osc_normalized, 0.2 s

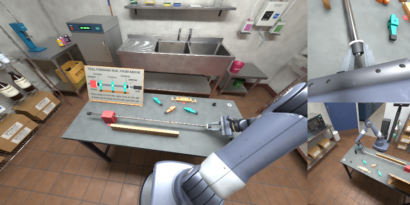R 402 -155 914, 24 70 -67, 94 1 35, 23. Base. Head 8 48. Camera 19 163 1526, 66 9 -74, 14 -99 0

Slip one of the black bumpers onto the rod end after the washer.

[-0.003, 0.042, 0.004, 0.000, 0.000, 0.000, 0.97, 0.000, 0.000, 0.000, 0.000, 0.000]
